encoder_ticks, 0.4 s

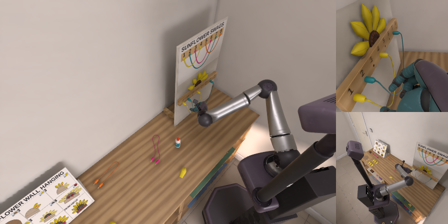R joints 2 66 73 106 57 -94 -1, 542 308 1101, 61 40 -69, 55 -84 0, 16, tips 15 25 124, 15 69 125, 6 43 73, -10 40 64, -22 39 58. Torso joints 802. Base. Camera -227 632 2096, 60 -12 -79, -20 -98 -1
2069,2804,2883,3249,2700,982,2031,16,15,25,124,15,69,125,6,43,73,-10,40,64,-22,39,58,802,0,0,2048

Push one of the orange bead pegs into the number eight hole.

2078,2796,2890,3276,2707,971,2044,17,15,24,124,15,69,125,6,44,74,-10,40,66,-21,39,59,802,0,0,2048
